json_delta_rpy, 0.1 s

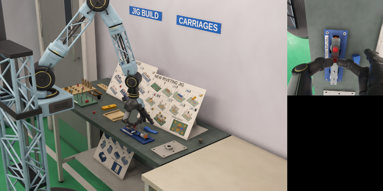R 459 -282 54, 0 0 -100, 100 -3 0, 7, tips 0 -17 158, 30 96 175, 0 14 160, -30 108 170. Base. Camera -752 -1840 1011, 59 72 -36, 77 -64 0

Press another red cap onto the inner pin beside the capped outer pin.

{"arm": {"position": {"x": -0.1, "y": 0.0, "z": -1.3}, "grip": 0.00}}
